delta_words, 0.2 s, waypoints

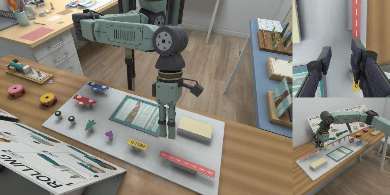R 75 409 294, 5 91 -40, -40 -35 -85, 32. Base. Camera 496, 1 69 72, 100 -2 0

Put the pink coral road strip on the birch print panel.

R right 41 down 2 near 60 tipnear 1 B500500500
